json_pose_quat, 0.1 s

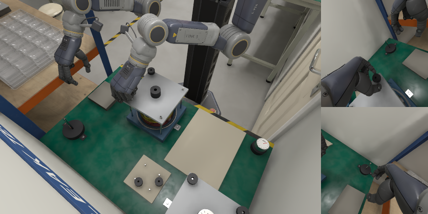R 536 -205 174, 0 9 -100, 100 -1 0, 52, tips 15 13 125, 24 80 126, 6 80 125, -10 40 66, -22 39 60. L 510 -12 166, 0 0 -100, -97 25 0, 22, tips 15 -21 125, 15 -71 126, 6 -44 65, -10 -43 57, -22 -41 52. Base. Camera 761 304 691, -44 -32 -84, -56 83 -2
{"right": {"position": [0.536, -0.205, 0.174], "rotation": [0.031, -0.710, -0.703, -0.031], "gripper": 0.052, "thumb": [0.015, 0.013, 0.125], "index": [0.024, 0.080, 0.126], "middle": [0.006, 0.080, 0.125], "ring": [-0.010, 0.040, 0.066], "little": [-0.022, 0.039, 0.060]}, "left": {"position": [0.510, -0.012, 0.166], "rotation": [0.001, -0.612, 0.791, -0.001], "gripper": 0.022, "thumb": [0.015, -0.021, 0.125], "index": [0.015, -0.071, 0.126], "middle": [0.006, -0.044, 0.065], "ring": [-0.010, -0.043, 0.057], "little": [-0.022, -0.041, 0.052]}, "base": [0.000, 0.000, 0.000]}

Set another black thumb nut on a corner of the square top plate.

{"right": {"position": [0.535, -0.205, 0.174], "index": [0.024, 0.081, 0.125], "middle": [0.006, 0.081, 0.126], "ring": [-0.010, 0.040, 0.065], "little": [-0.021, 0.039, 0.060]}, "left": {"position": [0.510, -0.013, 0.166], "gripper": 0.024, "thumb": [0.015, -0.019, 0.125], "index": [0.015, -0.074, 0.126], "middle": [0.006, -0.044, 0.071], "ring": [-0.010, -0.043, 0.060], "little": [-0.021, -0.040, 0.057]}}
